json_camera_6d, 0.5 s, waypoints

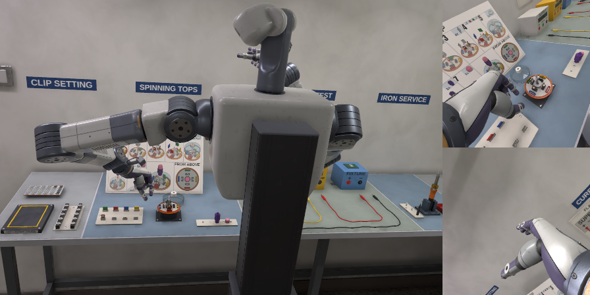R 94 -362 1444, -90 -31 29, 40 -37 84, 96, tips 15 -12 123, 21 106 124, 4 106 125, -13 107 122, -28 104 102. L -281 183 1447, 22 94 27, -38 34 -86, 10, tips 15 -29 125, 15 -64 125, 7 -44 74, -10 -40 66, -21 -39 59. Base. Camera 1594, 8 -93 -35
{"right": {"position": [0.094, -0.362, 1.444], "rotation": [0.150, -0.876, -0.459, 0.400, -0.371, 0.838], "gripper": 0.096, "thumb": [0.015, -0.012, 0.123], "index": [0.021, 0.106, 0.124], "middle": [0.004, 0.106, 0.125], "ring": [-0.013, 0.107, 0.122], "little": [-0.028, 0.104, 0.102]}, "left": {"position": [-0.281, 0.183, 1.447], "rotation": [0.897, -0.093, -0.432, -0.380, 0.335, -0.862], "gripper": 0.010, "thumb": [0.015, -0.029, 0.125], "index": [0.015, -0.064, 0.125], "middle": [0.007, -0.044, 0.074], "ring": [-0.010, -0.040, 0.066], "little": [-0.021, -0.039, 0.059]}, "base": [0.000, 0.000, 0.000]}

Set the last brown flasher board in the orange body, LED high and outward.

{"right": {"position": [0.094, -0.362, 1.445], "rotation": [0.150, -0.876, -0.459, 0.400, -0.370, 0.838], "gripper": 0.096, "thumb": [0.015, -0.012, 0.123], "index": [0.021, 0.106, 0.124], "middle": [0.004, 0.106, 0.125], "ring": [-0.013, 0.107, 0.122], "little": [-0.028, 0.104, 0.102]}, "left": {"position": [-0.305, 0.185, 1.438], "rotation": [0.967, -0.216, -0.137, -0.043, 0.389, -0.920], "gripper": 0.010, "thumb": [0.015, -0.028, 0.125], "index": [0.015, -0.064, 0.125], "middle": [0.007, -0.044, 0.073], "ring": [-0.010, -0.040, 0.065], "little": [-0.021, -0.039, 0.059]}, "base": [0.000, 0.000, 0.000]}
